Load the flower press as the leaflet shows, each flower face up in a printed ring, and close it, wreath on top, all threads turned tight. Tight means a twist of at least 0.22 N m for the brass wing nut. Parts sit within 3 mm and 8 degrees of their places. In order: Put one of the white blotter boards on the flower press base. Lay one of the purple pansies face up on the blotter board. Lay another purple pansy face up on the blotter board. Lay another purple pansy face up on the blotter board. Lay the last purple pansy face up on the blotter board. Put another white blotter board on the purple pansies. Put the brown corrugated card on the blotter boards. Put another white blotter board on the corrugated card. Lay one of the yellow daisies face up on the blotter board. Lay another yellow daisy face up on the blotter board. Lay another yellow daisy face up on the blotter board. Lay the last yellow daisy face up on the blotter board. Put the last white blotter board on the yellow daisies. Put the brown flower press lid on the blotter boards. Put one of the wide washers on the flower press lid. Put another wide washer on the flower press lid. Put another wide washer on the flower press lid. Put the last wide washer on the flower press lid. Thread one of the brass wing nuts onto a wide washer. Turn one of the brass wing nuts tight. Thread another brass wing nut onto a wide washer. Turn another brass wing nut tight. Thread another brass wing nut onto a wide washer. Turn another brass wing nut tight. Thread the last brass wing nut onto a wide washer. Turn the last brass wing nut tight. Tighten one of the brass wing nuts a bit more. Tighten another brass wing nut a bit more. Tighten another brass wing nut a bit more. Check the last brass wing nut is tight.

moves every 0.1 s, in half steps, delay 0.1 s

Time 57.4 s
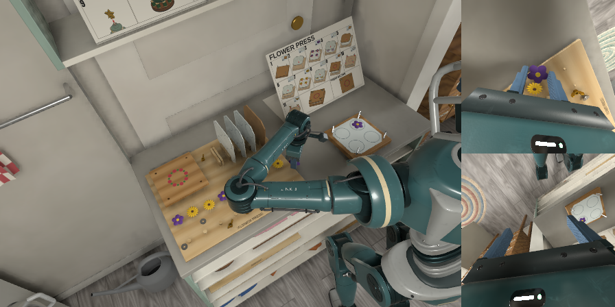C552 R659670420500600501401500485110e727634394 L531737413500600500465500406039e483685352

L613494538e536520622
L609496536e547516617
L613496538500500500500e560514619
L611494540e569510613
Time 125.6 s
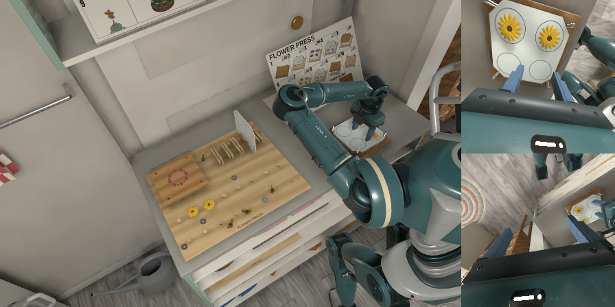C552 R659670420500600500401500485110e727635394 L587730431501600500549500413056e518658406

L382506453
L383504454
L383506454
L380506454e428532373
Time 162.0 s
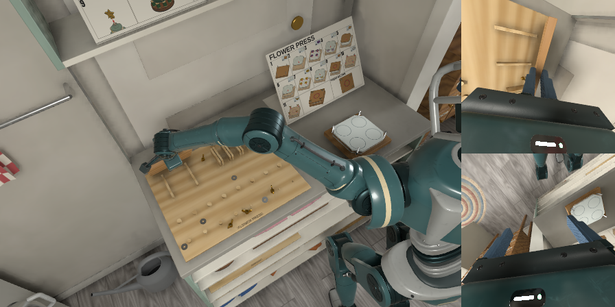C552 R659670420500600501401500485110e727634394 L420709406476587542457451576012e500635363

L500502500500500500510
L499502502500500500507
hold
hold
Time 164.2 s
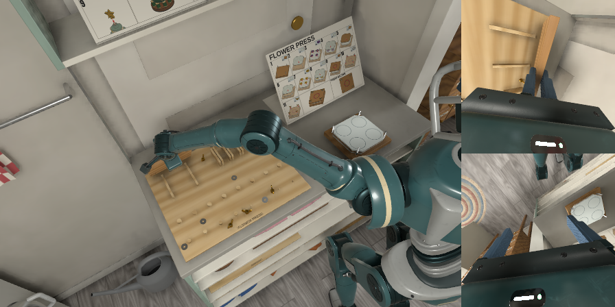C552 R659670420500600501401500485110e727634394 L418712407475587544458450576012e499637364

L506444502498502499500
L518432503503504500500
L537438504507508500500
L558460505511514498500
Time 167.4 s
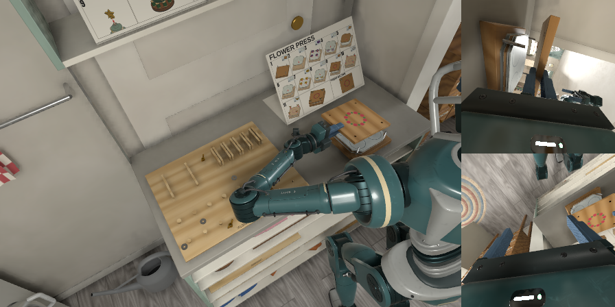C552 R659670420500600501401500485110e727634394 L575725439587510548508400505012e485700352

hold
hold
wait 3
L504502488501502498500
L507506476500504500500
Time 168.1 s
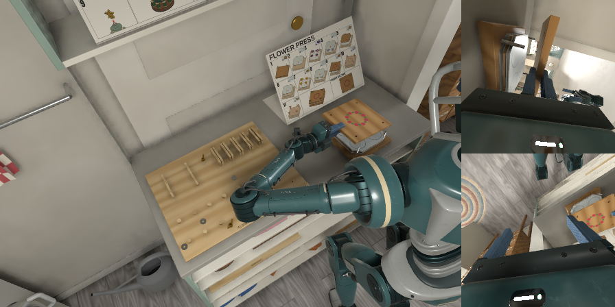C552 R659670420500600501401500485110e727634394 L575725439587510548509400505012e485701353

L507508473500506500500
L506510477
L504506488
hold
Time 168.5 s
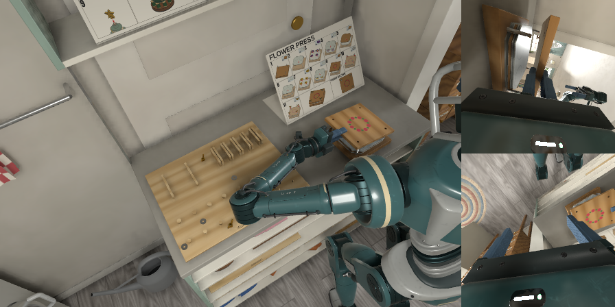C552 R659670420500600500401500485110e727634394 L576727433589510545509401505012e485700350

hold
L502502501
L504504501
L503506500
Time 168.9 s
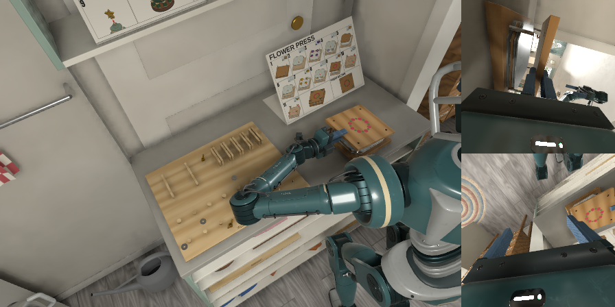C552 R659670420500600501401500485110e727634394 L577728433589510545509401505012e485700350

L502504501500502500500
L502504501
L503504502
L503502502
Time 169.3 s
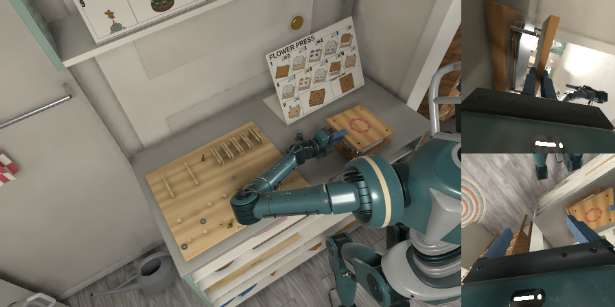C552 R659670420500600501401500485110e727634394 L577728433589510545509400504012e485701351

L503502502
L502506501
L500510500
hold
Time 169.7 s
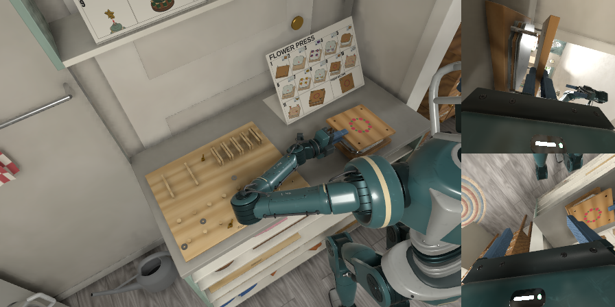C552 R659670420500600501401500485110e727634394 L578729434589509545508400504012e486702351

hold
hold
L500500500
L500494500
L500490500
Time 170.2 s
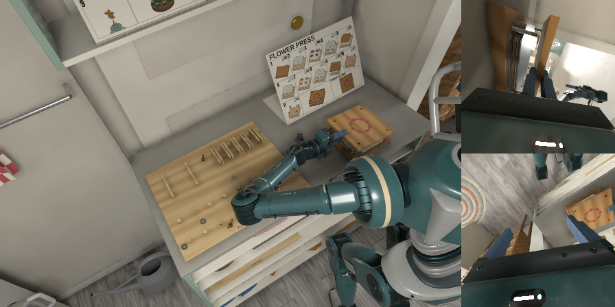C552 R659670420500600501401500485110e727634394 L578729434589509545508400504012e486703351

L500488500
L501490498501498498500
L504494498502496497500
L505496496501496498500
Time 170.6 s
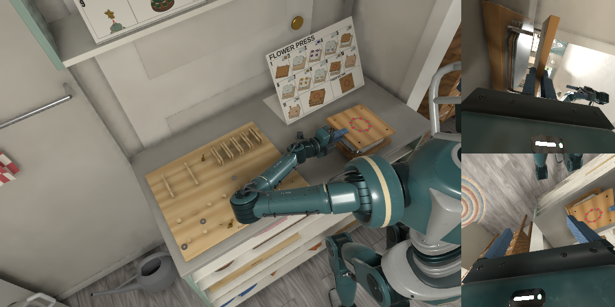C552 R659670420500600500401500485110e727634394 L578727434588511545510401505012e485701351

L502496497503496500500
hold
hold
hold
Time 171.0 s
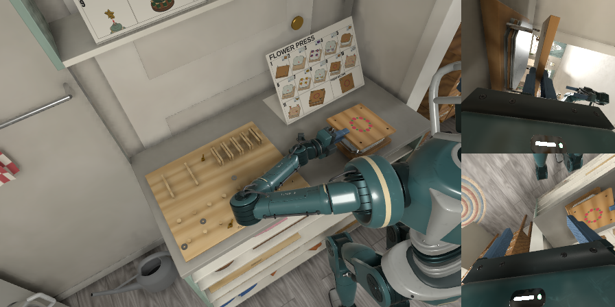C552 R659670420500600501401500485110e727634394 L578727433587511548510401504012e485701350

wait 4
L503502500
L503504500
L502504501
L500504500
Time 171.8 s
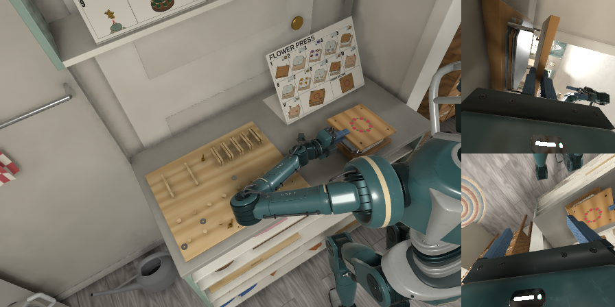C552 R659670420500600501401500485110e727634394 L578728433587510548510401504012e485701350

L500504500
L502502501
L502502501
L502504501
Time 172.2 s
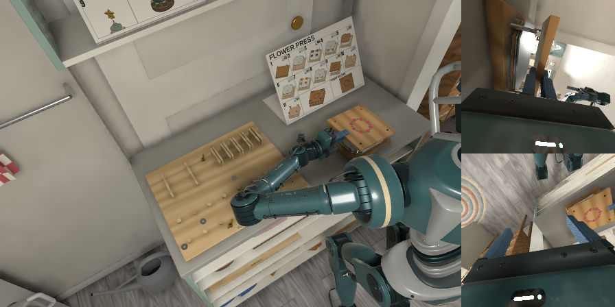C552 R659670420500600501401500485110e727634394 L579729433587510548510401504012e486702350

L502506501
L502506501
hold
hold
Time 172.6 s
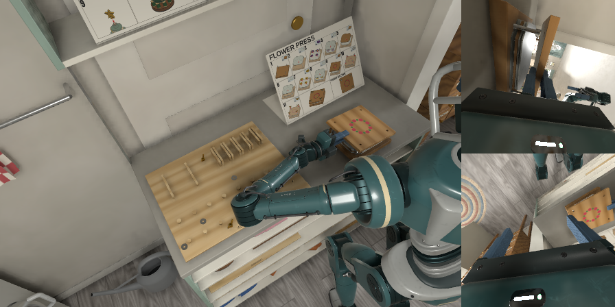C552 R659670420500600501401500485110e727634394 L579730433587510548509401504012e486703350

hold
hold
hold
L500500500501500498500
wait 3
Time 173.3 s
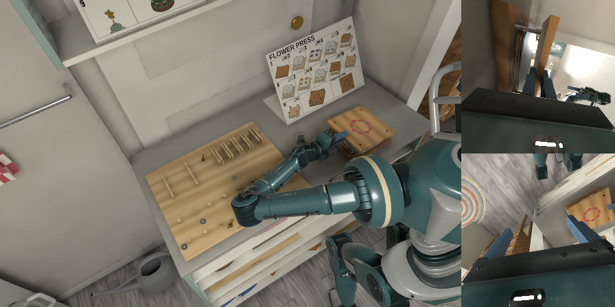C552 R659670420500600500401500485110e727634394 L578730433587510548509400504012e486703350

L502498501500500500519
hold
hold
L500500500
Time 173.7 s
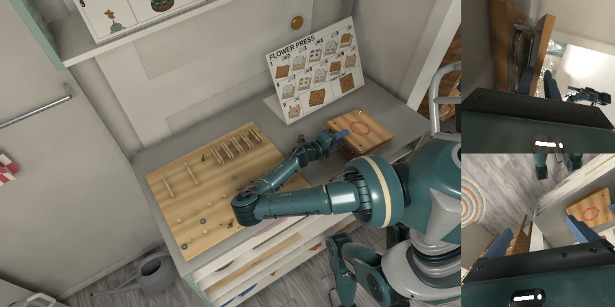C552 R659670420500600501401500485110e727634394 L579730433587510548510401504029e486703350

L497500498
L486500492499500502500
L483500490499500502540
L487500494500500500540
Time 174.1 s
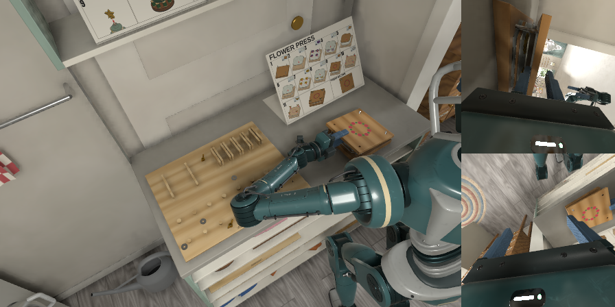C552 R659670420500600500401500485110e727634394 L577730432587511548510401504031e485702349

L497500498500500500540
L500500500500500500532
hold
L500500500
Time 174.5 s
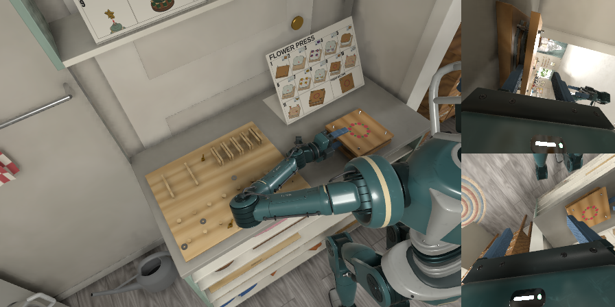C552 R659670420500600501401500485110e727634394 L576730431587511548510401504062e485701348

hold
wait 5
L495500497
L484500491
L475494487
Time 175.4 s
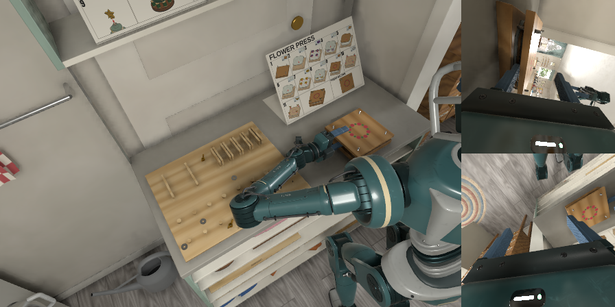C552 R659670420500600501401500485110e727634394 L576730431587511548510401504072e485701348

L472484485
L478480487
L489488492
hold
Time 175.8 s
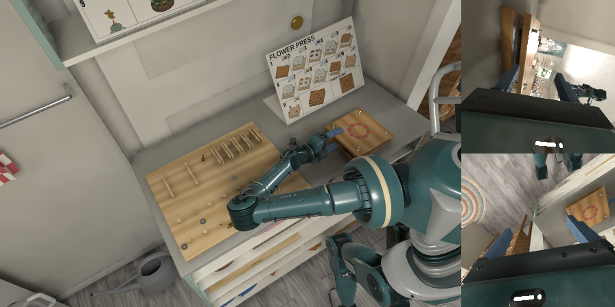C552 R659670420500600501401500485110e727634394 L570727428587511548510401504072e484695343

hold
L448508487500512524462
L395516472500524549500
L369520466499530560500
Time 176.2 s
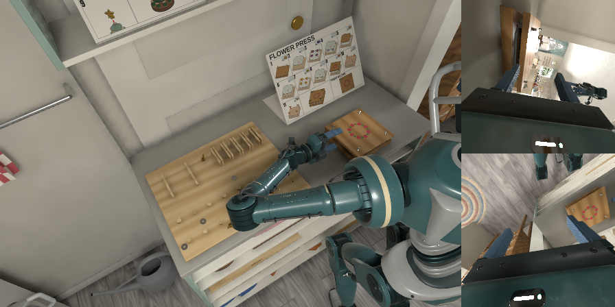C552 R659670420500600500401500485110e727634394 L566728427588517545517401503071e483690342

L368520465498532562500
L368520465496530561500
L365520465498530562500
L362518466499530560500
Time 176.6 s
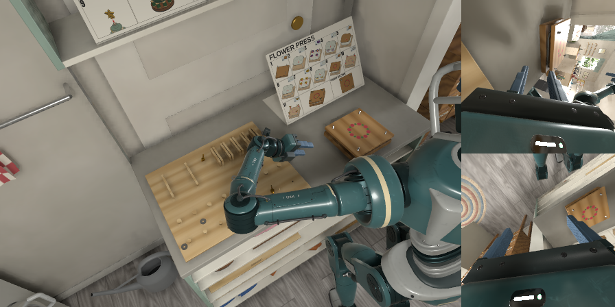C552 R659670420500600501401500485110e727634394 L537732419579556525558419496035e483678335

L359516466499530560500
L358516468498530562500
L358514468498530562500
L357514470498532562500
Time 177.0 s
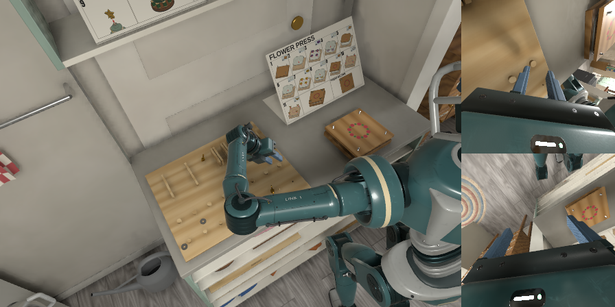C552 R659670420500600501401500485110e727634394 L507735412551586509585452480034e484675333

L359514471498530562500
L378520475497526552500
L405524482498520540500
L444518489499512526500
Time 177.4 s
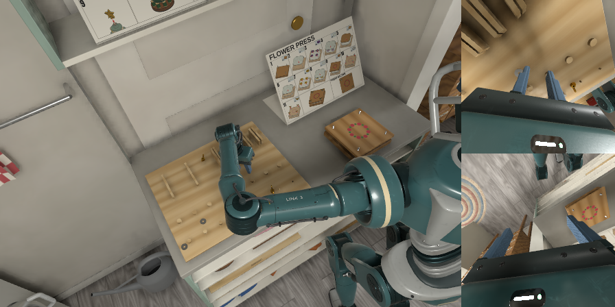C552 R659670420500600501401500485110e727634394 L479739406512599501592489461034e484673332

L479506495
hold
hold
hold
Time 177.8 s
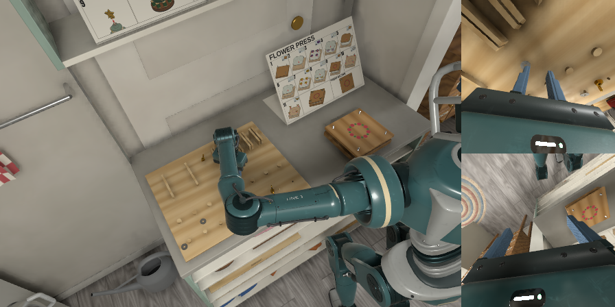C552 R659670420500600501401500485110e727634394 L471741404501600500590499456034e484672331

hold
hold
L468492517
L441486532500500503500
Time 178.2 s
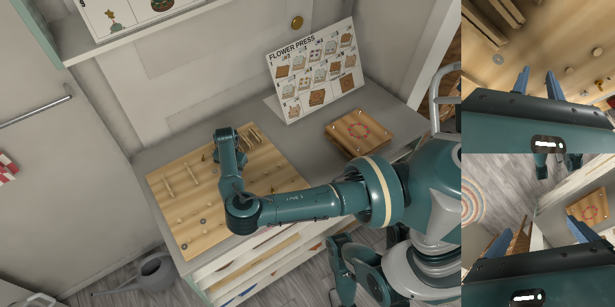C552 R659670420500600501401500485110e727634394 L471741404501600500590499457034e484672331

L445498529
L463510518
L480508511
L492504504
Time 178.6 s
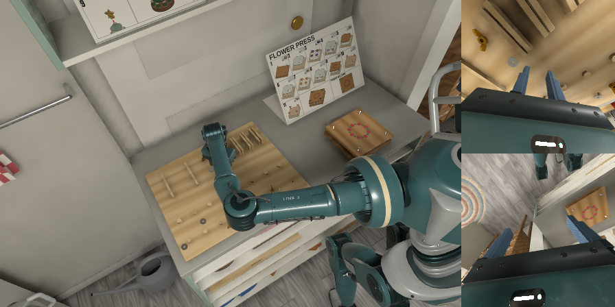C552 R659670420500600501401500485110e727634394 L461740410500600500590500457034e483681338

hold
hold
hold
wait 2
L471492514
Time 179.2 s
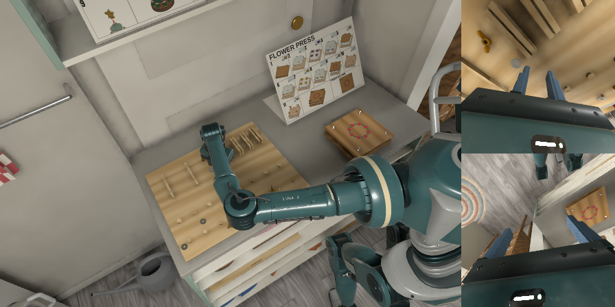C552 R659670420500600501401500485110e727634394 L460741410500600500590500457034e483682338

L444486527
L451498527
L468510517
L481510509
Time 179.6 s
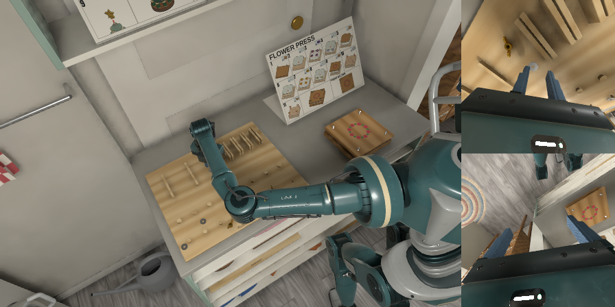C552 R659670420500600501401500485110e727634394 L451740414500600500590500457034e483689346

hold
hold
L500500500
hold
hold
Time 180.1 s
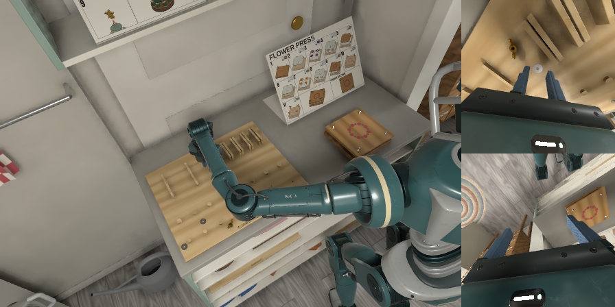C552 R659670420500600501401500485110e727634394 L449741415500600500590500457034e483691348

hold
L500514500501500498496
L500526500
L500526500
L499520502
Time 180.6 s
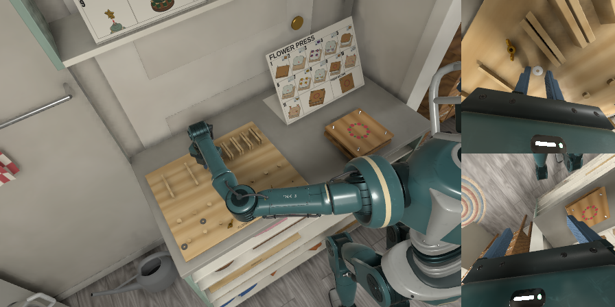C552 R659670420500600501401500485110e727634394 L449744415500600500590500457030e483691348

hold
hold
L500502500500500500496
hold
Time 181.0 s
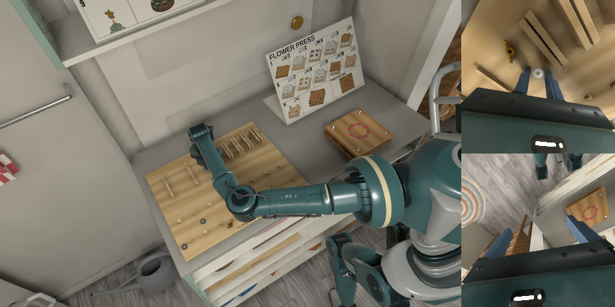C552 R659670420500600501401500485110e727634394 L449746415500600500590500457030e483692348

L500502500500500500496
L500502500500500500496
L500502500500500500496
L500502500500500500496
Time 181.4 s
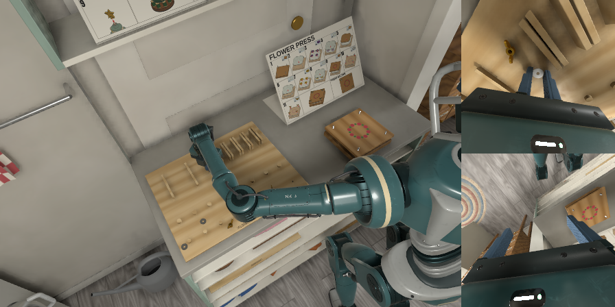C552 R659670420500600501401500485110e727634394 L449746415500600500590500457022e483692348

hold
L500502500500500500496
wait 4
L500486500
L503466500
L514440500
